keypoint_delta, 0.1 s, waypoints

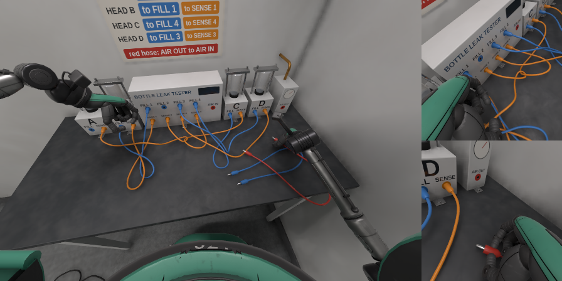R 286 493 387, -23 93 30, 78 -1 63, 0, tips 18 35 105, 19 57 107, 6 44 64, -9 41 58, -21 40 52. L -269 347 334, 24 93 -27, -34 -18 -92, 14, tips 17 -27 106, 17 -67 107, 7 -44 74, -10 -40 66, -21 -39 60. Base. Head 0 47. Camera 1350, 0 78 63, 100 0 0

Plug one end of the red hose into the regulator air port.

R522460521491499497501501499t501509495i502490494m500501498r499501498l500501498 L500499500499500497502502505t500500500i500500500m500500500r500500499l499500500 B500500500 E498497
